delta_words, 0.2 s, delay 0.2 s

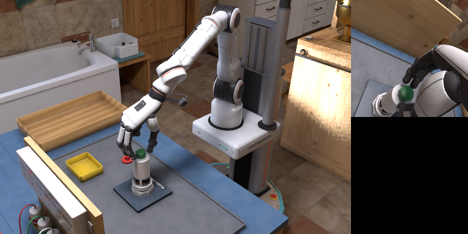R -120 775 1072, 1 100 -1, -89 0 -45, 44, tips 21 34 177, 34 99 178, 9 99 178, -14 57 94, -31 56 84. Base. Camera 972, 0 51 86, 100 0 0

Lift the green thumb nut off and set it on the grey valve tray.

R left 1 near 1 tipaway 1 cw 38 open 1t500500500m500501500r500500500l500500500 B500500500
